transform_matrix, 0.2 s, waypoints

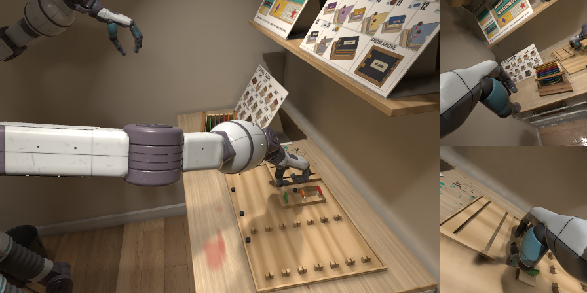R 977 -224 37, 5 -1 -100, 95 -30 5, 12, tips 24 35 133, 26 82 135, 9 54 93. L 588 393 463, 11 -1 -99, -99 11 -11, 30, tips 21 -33 153, 30 -83 155, 6 -83 155. Base. Camera 408 -855 746, 34 77 -54, 90 -44 -5
right matrix: 0.297 0.954 0.050 0.977 0.955 -0.296 -0.013 -0.224 0.003 0.052 -0.999 0.037; gripper: 0.012; thumb: 0.024 0.035 0.133; index: 0.026 0.082 0.135; middle: 0.009 0.054 0.093
left matrix: -0.114 -0.987 0.111 0.588 -0.993 0.114 -0.008 0.393 -0.005 -0.111 -0.994 0.463; gripper: 0.030; thumb: 0.021 -0.033 0.153; index: 0.030 -0.083 0.155; middle: 0.006 -0.083 0.155
base: 0.000 0.000 0.000

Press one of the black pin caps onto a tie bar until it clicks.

right matrix: 0.292 0.954 0.066 0.983 0.956 -0.292 -0.014 -0.236 0.006 0.067 -0.998 0.030; middle: 0.009 0.054 0.092
left matrix: -0.114 -0.987 0.111 0.588 -0.993 0.114 -0.008 0.393 -0.004 -0.111 -0.994 0.463
